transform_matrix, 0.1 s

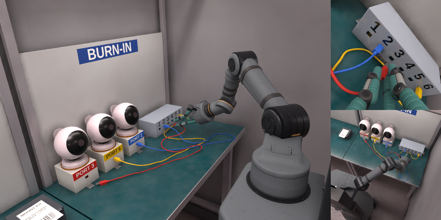R 617 -415 57, 87 -2 -49, 49 2 87, 16. Base. Camera -14 594 593, 54 -76 -36, -83 -56 -5
matrix: 0.005 0.492 0.870 0.617 1.000 0.017 -0.015 -0.415 -0.022 0.870 -0.492 0.057; gripper: 0.016
base: 0.000 0.000 0.000

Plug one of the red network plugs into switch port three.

matrix: 0.009 0.489 0.872 0.619 1.000 0.018 -0.020 -0.416 -0.025 0.872 -0.489 0.057; gripper: 0.009
